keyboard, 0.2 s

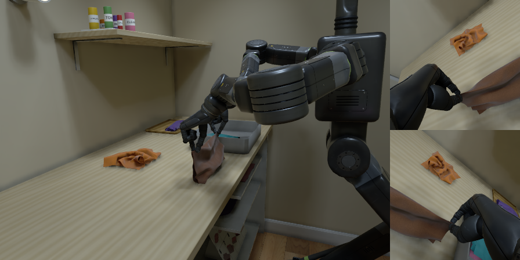R 83 273 1093, -5 100 -3, -92 -4 38, 0, tips 15 41 123, 16 55 124, 7 45 63, -10 43 56, -22 41 51. L -7 273 871, -1 100 7, 93 4 -38, 0, tips 15 -38 125, 17 -52 126, 6 -45 63, -10 -43 56, -22 -42 51. Base. Camera 1191, 0 24 97, 100 2 0

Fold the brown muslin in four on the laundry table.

R> a13 f12 w6 l1 L> a13 f12 w6 l1
